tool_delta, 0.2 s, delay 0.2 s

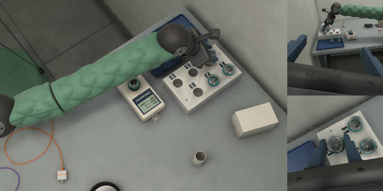R 193 980 546, 60 77 23, 35 1 -94, 35. L -218 811 968, 54 7 -84, -81 31 -49, 110. Camera 1076, -1 92 38, 100 1 0

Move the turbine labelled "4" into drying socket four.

R495501505500499500491 L500500500500500500500
